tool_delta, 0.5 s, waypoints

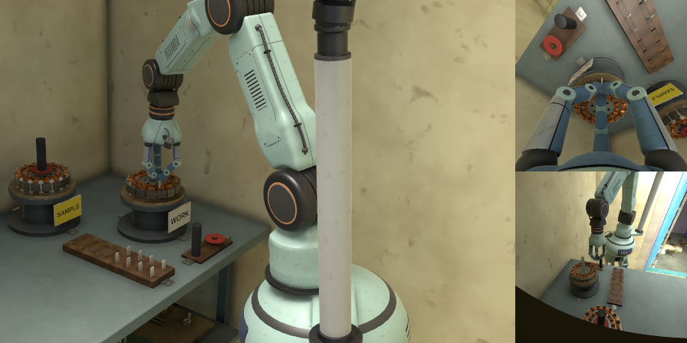R -193 620 1510, -1 100 0, -98 0 20, 1, tips 0 -7 145, 6 5 144, -10 6 147. Base. Camera 806, 3 37 93, 100 -7 0

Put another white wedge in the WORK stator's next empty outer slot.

R415469499500500459499t500507496i494491495m500501500 B500500500
